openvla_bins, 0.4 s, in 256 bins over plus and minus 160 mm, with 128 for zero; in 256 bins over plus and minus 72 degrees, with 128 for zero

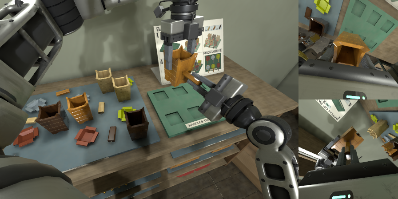R 132 -59 404, -51 -60 62, -44 80 41, 13. L 95 -118 433, 6 78 62, 86 -35 36, 71. Base. Head 26 45. Camera 1338, 0 -71 -71

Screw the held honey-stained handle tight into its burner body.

129 128 129 116 113 143 0 128 128 128 128 128 128 141 128 128 128 128 128
